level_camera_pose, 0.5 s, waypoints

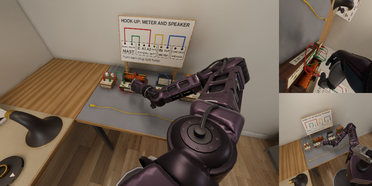R -14 445 465, 0 34 94, -100 -7 3, 13, tips 14 21 91, 14 58 92, 5 36 62, -8 33 55, -18 33 50. Base. Head -46 49. Camera 559, 0 75 66, 100 0 0
R496611366500534594400493503013t500500500i500500500m500500500r500500500l500500500 B500500500 E500500

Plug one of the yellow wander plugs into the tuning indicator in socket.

R515595354471566569407497463014m500501500
